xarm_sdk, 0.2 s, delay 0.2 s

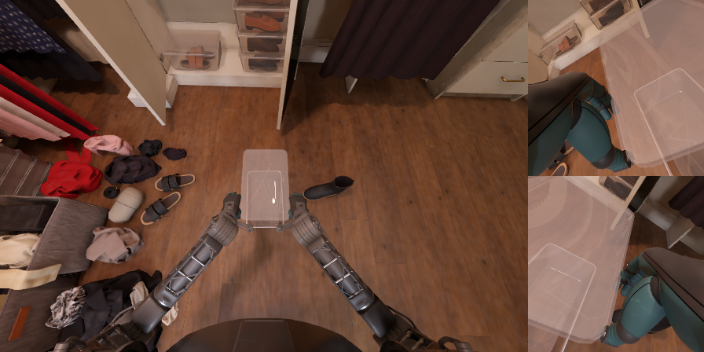R 363 -117 390, 1 5 -100, 99 -10 0, 56, tips 15 11 124, 21 82 125, 4 82 125, -12 83 122. L 365 109 389, 1 -6 -100, -100 -8 0, 56, tips 14 -11 124, 21 -82 125, 4 -82 125, -12 -83 122. Base. Head 0 69. Camera 216 0 1150, 36 0 -93, 0 -100 0
right.set_servo_cartesian([362.8, -116.6, 389.5, 179.9, -3.0, 84.0])
right.set_gripper_position(495)
right.move_thumb(15.0, 11.4, 124.5)
right.move_index(20.9, 82.5, 125.5)
right.move_middle(4.1, 82.2, 125.4)
right.move_ring(-12.4, 83.1, 121.7)
left.set_servo_cartesian([365.1, 109.0, 389.2, -179.8, -3.3, -85.2])
left.set_gripper_position(497)
left.move_thumb(14.5, -11.0, 124.2)
left.move_index(20.7, -82.2, 125.3)
left.move_middle(4.1, -82.1, 125.4)
left.move_ring(-12.4, -82.8, 121.6)
base.move(0.0, 0.0, 0.0)
head.move(0.0, 68.7)

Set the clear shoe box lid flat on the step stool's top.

right.set_servo_cartesian([362.6, -113.4, 433.4, 179.9, -3.0, 84.2])
right.set_gripper_position(499)
right.move_thumb(19.3, 10.9, 124.6)
right.move_index(22.9, 82.5, 125.5)
right.move_middle(4.0, 82.0, 125.4)
right.move_ring(-12.4, 82.9, 121.7)
left.set_servo_cartesian([364.2, 105.4, 433.3, -179.9, -3.4, -85.4])
left.set_gripper_position(501)
left.move_thumb(18.2, -10.9, 124.3)
left.move_index(23.0, -81.1, 125.5)
left.move_middle(4.1, -81.8, 125.4)
left.move_ring(-12.5, -83.4, 121.6)
base.move(0.0, -0.1, 0.0)
